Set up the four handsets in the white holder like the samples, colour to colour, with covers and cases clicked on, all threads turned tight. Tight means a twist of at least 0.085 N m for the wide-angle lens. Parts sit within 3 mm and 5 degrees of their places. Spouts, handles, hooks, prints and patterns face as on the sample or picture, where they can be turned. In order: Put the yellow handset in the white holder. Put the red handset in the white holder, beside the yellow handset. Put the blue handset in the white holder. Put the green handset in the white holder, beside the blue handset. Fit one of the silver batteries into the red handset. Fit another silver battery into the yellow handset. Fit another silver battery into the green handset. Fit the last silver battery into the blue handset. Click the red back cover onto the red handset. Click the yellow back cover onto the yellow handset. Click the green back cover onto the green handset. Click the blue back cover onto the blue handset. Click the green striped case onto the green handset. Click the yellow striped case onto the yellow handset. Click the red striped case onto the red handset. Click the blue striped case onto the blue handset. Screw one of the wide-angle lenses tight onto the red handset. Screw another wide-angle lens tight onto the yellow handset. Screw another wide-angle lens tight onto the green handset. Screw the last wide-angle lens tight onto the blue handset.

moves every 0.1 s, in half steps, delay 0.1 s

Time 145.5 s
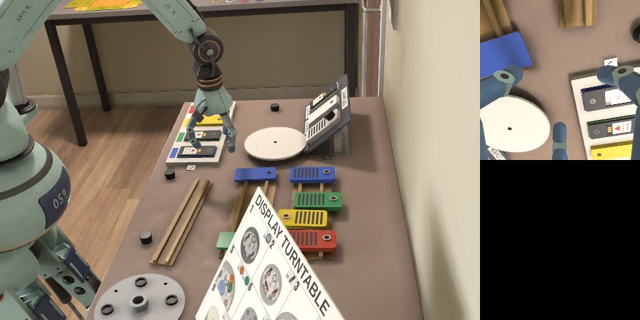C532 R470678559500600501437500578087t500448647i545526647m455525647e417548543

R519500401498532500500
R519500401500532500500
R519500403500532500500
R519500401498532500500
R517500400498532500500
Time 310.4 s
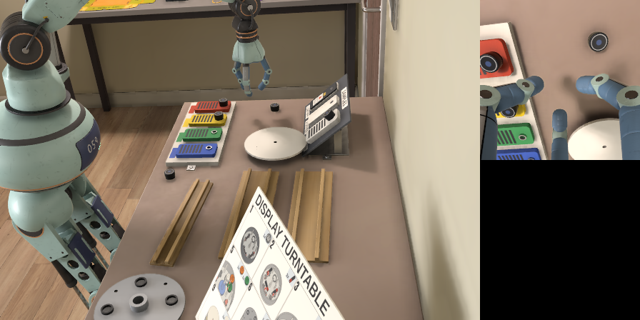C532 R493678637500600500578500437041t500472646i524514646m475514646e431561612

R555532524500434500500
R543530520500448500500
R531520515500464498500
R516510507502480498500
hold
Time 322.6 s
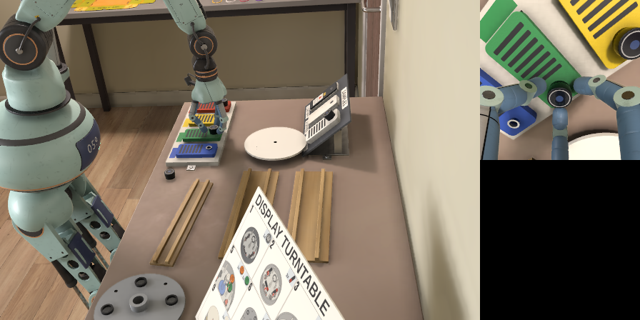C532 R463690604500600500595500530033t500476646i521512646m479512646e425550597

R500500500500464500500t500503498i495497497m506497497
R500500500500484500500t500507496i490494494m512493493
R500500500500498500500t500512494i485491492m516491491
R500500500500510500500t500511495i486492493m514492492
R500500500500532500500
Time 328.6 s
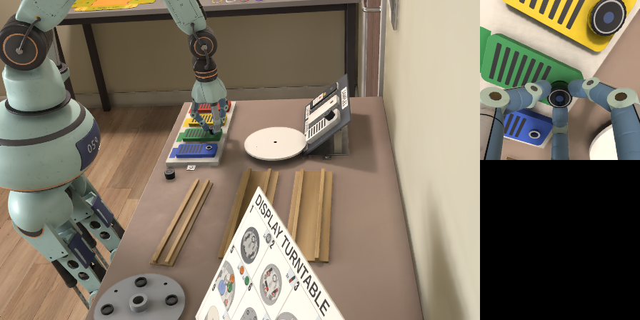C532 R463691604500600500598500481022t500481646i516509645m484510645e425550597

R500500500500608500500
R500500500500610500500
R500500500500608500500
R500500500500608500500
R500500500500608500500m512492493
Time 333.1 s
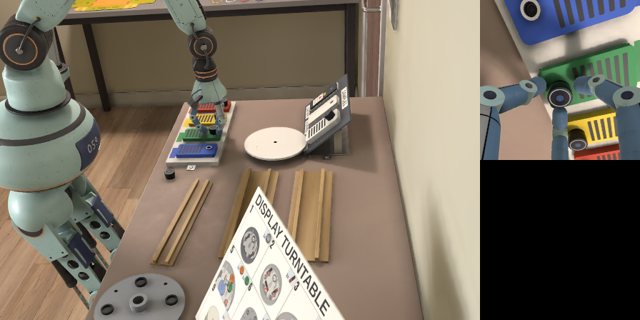C532 R463691604500600500433500575035t500474647i522512647m478512647e425550597

R500500500500406500500
R500500500500442500500
R500500500500480500500
hold
hold
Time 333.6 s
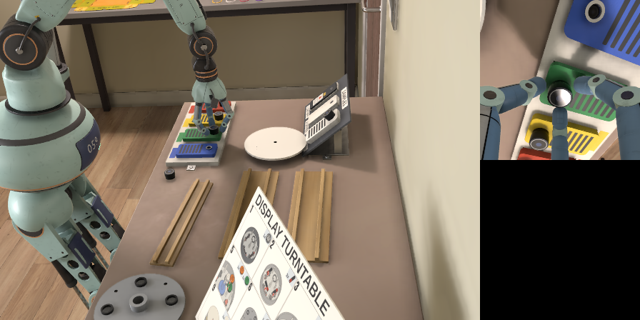C532 R463691604500600500404500528035t500474647i522512647m478512647e425550597

R500500500500478500500t500507500i494497500m505497500
R500500500500458500500t500504499i497499499m502499499
R500500500500466500500t500510496i488494495m512493495
R500500500500482500500t500505500i495498500m504498500
R500500500500496500500t500501500i499499500m501500500
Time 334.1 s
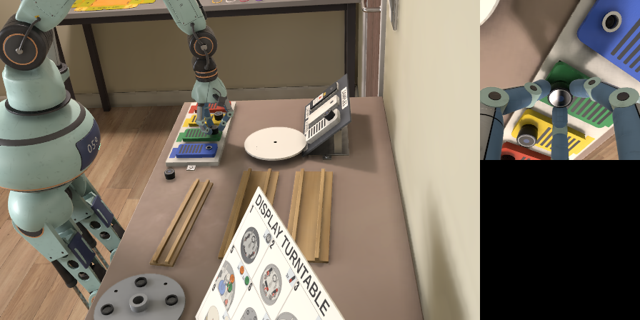C532 R463691604500600500400500507023t500481646i517510645m483510645e425550597

R500500500500510500500t500508496i489493494m511494494
R500502500500534500500t500516491i480488487m521488487
R500502500500556500500t500519489i476486484m524486484
R500500500500580500500
R500500500500600500500i477487485
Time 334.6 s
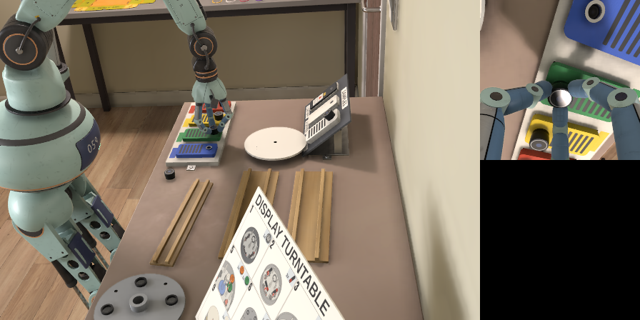C532 R463691604500600500407500536021t500482645i516509645m484510645e425550597

R500500500500606500500t500518491m522486485
R500500500500608500500
R500500500500608500500
R500500500500608500500
R500500500500608500500
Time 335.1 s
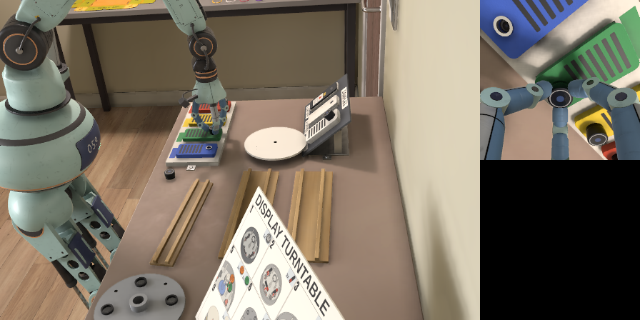C532 R463691603500600500481500598021t500482645i516509645m484510645e426550596

R500500500500608500500
R500500500500608500500
R500500500500608500500
R500500500500608500500
R500500500500608500500i476488485
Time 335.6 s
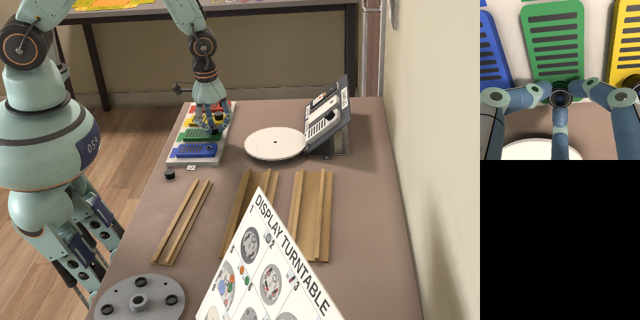C532 R463691603500600500574500567021t500482645i516509645m484509645e425550596

R500500500500610500500
R500500500500608500500
R500500500500608500500
R500502500500608500500
R500502500500606500500
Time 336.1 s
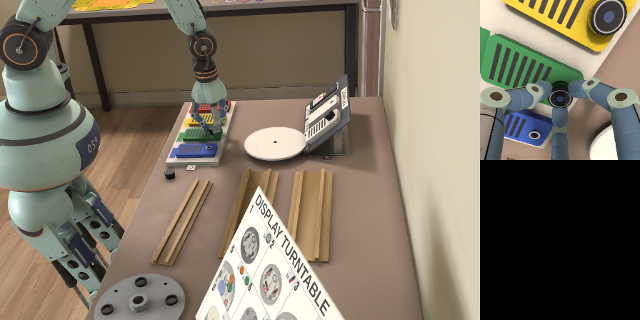C532 R463691603500600500596500471021t500482645i516509645m484509645e426550597

R500500500500608500500
R500502500500608500500
R500502500500604500500
R500500500500592500500
R500502500500578500500
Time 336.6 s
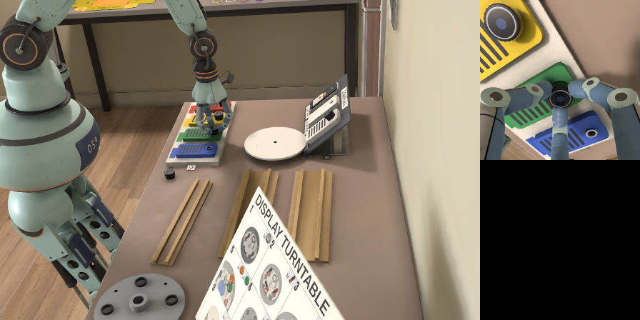C532 R463691603500600500528500404021t500482645i516509645m484510645e426551597

R500502500500564500500
R500500500500548500500
R500502502500528500500
Ri474491485m520483486
hold
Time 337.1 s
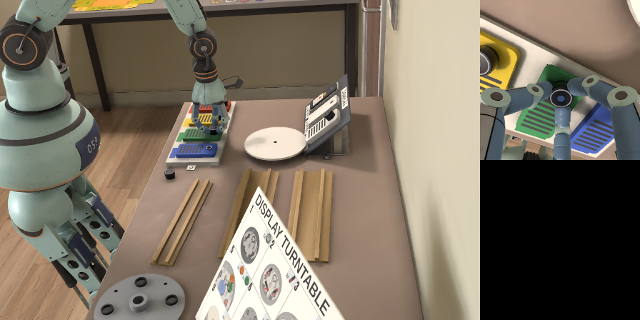C532 R463691604500600500483500401021t500483645i518507645m486512644e426551596

Rt500517491i473492485m518481486
R502500500500504500500
R502500500500520500500
R502502500500534500500
R502502500500526500500i472493484m517480486
hold
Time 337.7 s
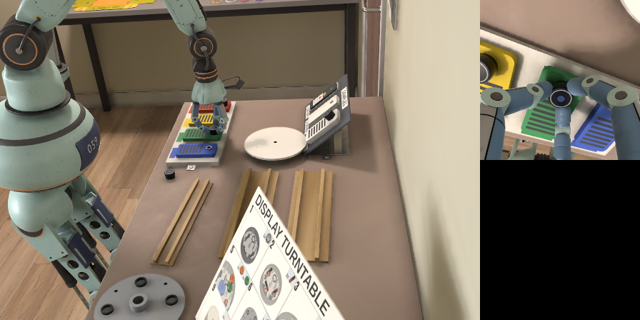C532 R463691603500600500470500405021t500482645i518506645m486513645e426551596

Ri472496485m517478486
hold
Rt500513493i480493489m516485489
Rt500505498i492499497m505494497
Rt500499500i501501500m499500500
Rt500497500i502502500m497501500
Rt500495500i504503500m496501500
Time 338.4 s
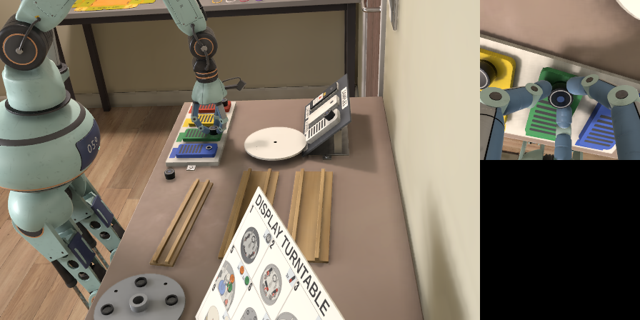C532 R463691603500600500466500406024t500481645i519506645m485514645e426551596

Rt500493501i504505501m493501501
Ri503505501m494500501
Ri502504501m495499501
R498498500i501503501
R498490500
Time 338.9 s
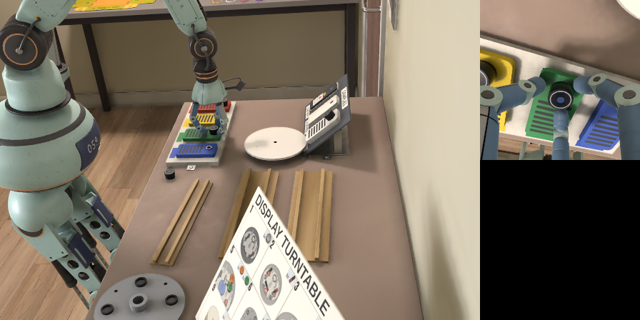C532 R463691603500600500466500406037t500474646i523512646m477514646e426551596

R500482500t500499500
R500474500
R500472502
R500480502
hold
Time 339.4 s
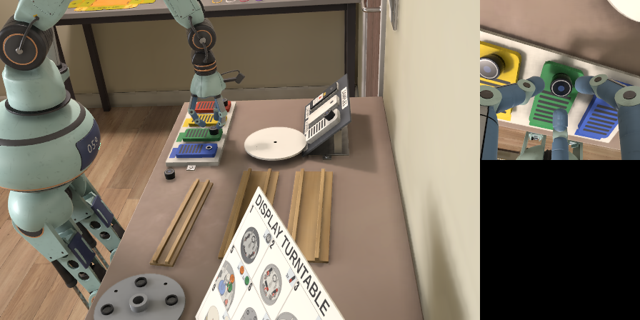C532 R463685604500600500466500406038t500473646i524513647m477514646e422547596

hold
hold
R494494488500486500500t500499500i501501500m499501500
R487486476500472500500
R477478463500456500500
R468474455500442500500
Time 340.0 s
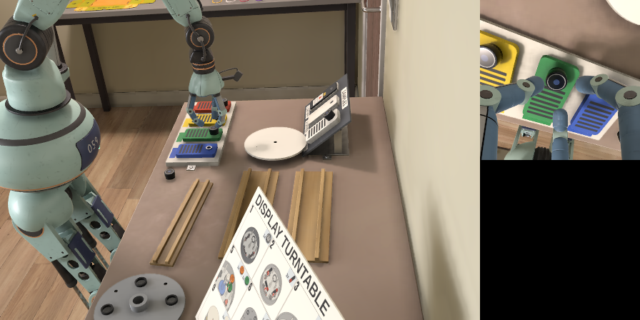C532 R462684601500600500476500403040t500472646i524514647m476514646e420545595

R464474447500434500500
R464478443500430500500
R462488441500430500500
R460496438500430500500
R460500438498430500500
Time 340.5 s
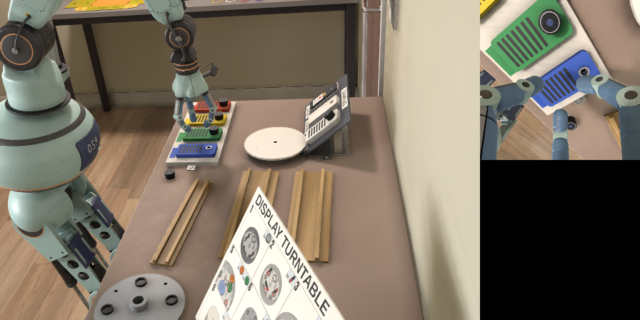C532 R452678586500600501537500407041t500472646i525514647m476515646e412538587

R462502439498430500500
R462510441498430502500
R462520443498430502500
R464528445500430500500
R468528449500436500500
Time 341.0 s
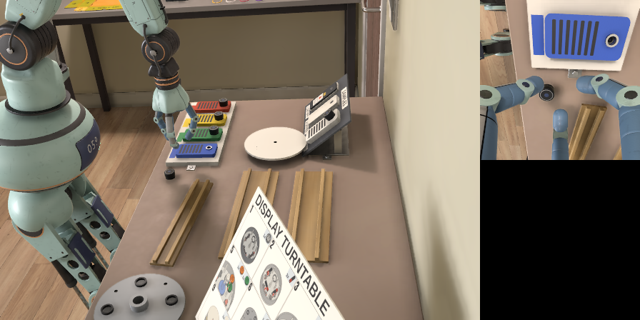C532 R442680570500600500586500449041t500472646i525514647m476515646e410537577

R473524459498448500500
R481516471498464500500
R490508488500482500500
R496504496500494500500
hold
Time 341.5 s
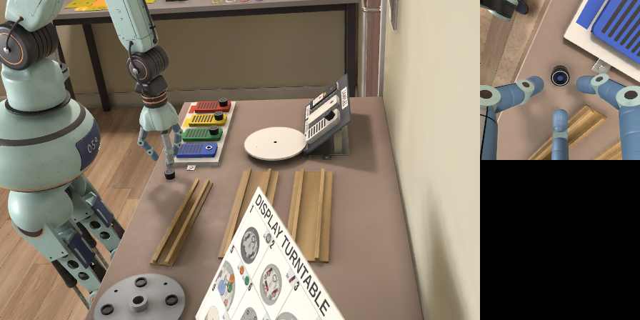C532 R436685560500600500599500488041t500472646i525514647m476515646e412540570

hold
R500502500500494500500
R502506500500486500500
R502510500500478500500
R500514502500472500500
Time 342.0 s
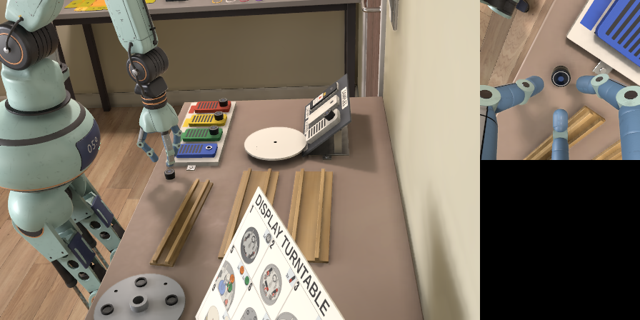C532 R436686560500600500600500493041t500472646i525514647m476515646e412541570

R500516500500468500500
R500516500500466500500
R502516500498466500500
R502516500498466500500
R500518500500472500500
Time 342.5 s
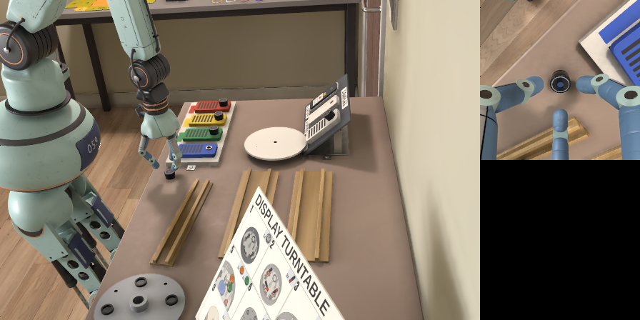C532 R436690560500600500597500523041t500472646i525514647m476515646e416544569

R500518500500478500500
R500524500500488500500
R500526500
R500516498500500500500
R500506500
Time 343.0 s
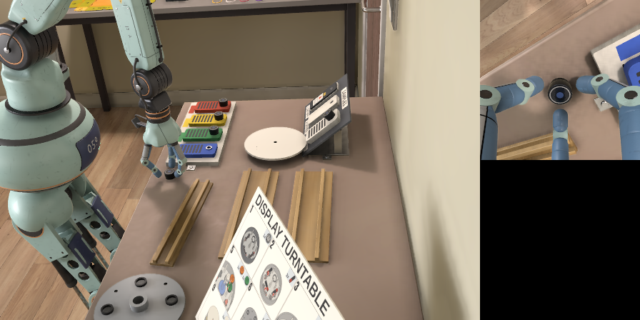C532 R436696560500600500592500540041t500472646i525514647m476515646e420549567

hold
Rt500505500i495497500m504497500
Rt500511500i490494500m509494500
Rt500511500i490494500m509494500
Rt500505500i498499499m504497500
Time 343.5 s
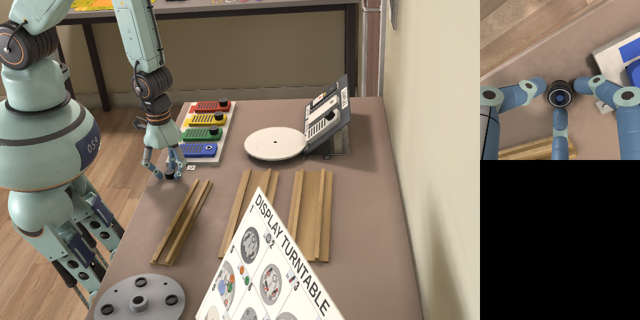C532 R436697560500600500592500540031t500477646i520512647m479512646e421549567

Rt500503498i495497497m504498498
Rt500505497i491495495m508496496
hold
Ri492495497m507496497
hold
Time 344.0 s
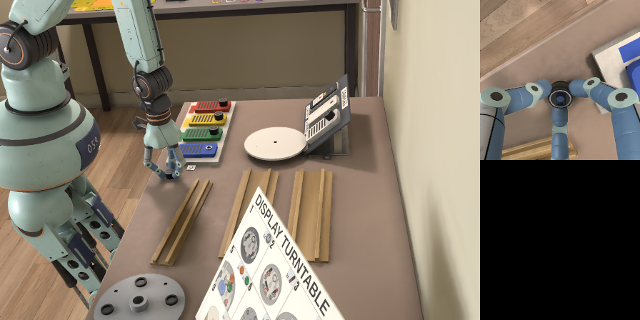C532 R436697560500600500592500540023t500481646i517510646m483510646e421549567

hold
R500480500
R502460500500496500500
R506452506500478500500
R514452513500458500500
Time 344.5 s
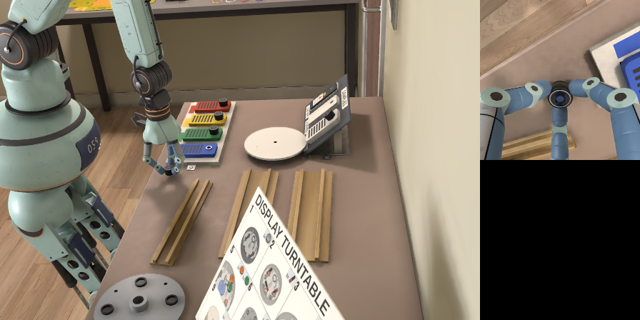C532 R436693560500600500591500541023t500481646i517510646m483510646e418546568

R519460517500444500500
R523466519500436500500
R525470521500432500500
R525474521500430500500
R525482523500430500500
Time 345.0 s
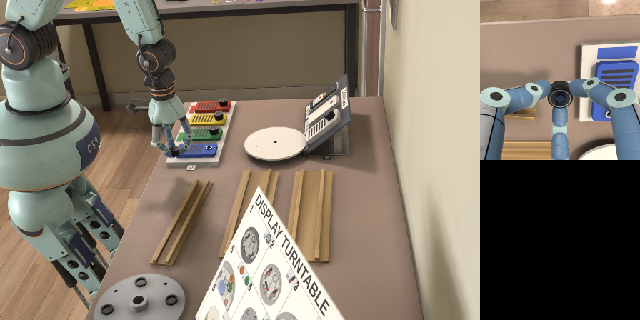C532 R441682565500600500558500581023t500481646i517510646m483510646e411538574

R529488525500430500500
R531496527500432500500
R531500527502432500500
R531502527502432500500
R531502527500432500500
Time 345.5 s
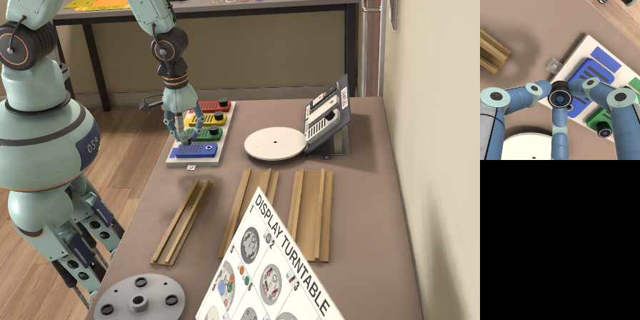C532 R449679572500600500496500600023t500481646i517510646m483510646e412538579

R531508527500432500500
R529514525500432500500
R527518525500432498500
R525518523500438498500
R521516519500450500500
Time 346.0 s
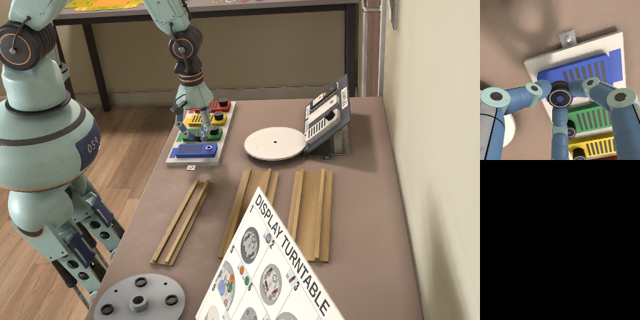C532 R456682578500600500441500581023t500481646i517510646m483510646e417542583

R514510513500466500500
R508504506502482498500
hold
R498500498500500500500
hold
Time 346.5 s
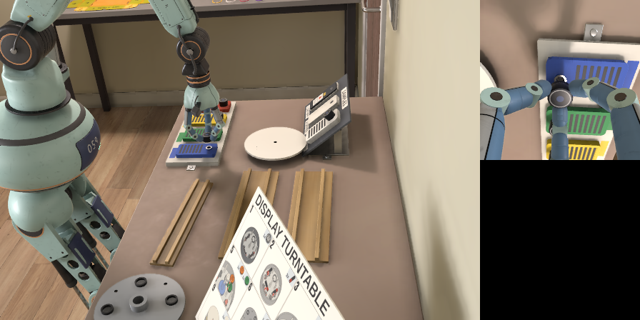C532 R460684582501600501417500556023t500481646i517510646m483510646e420545584

R500500500
R500502502
R502514500
R502528500
R502530500
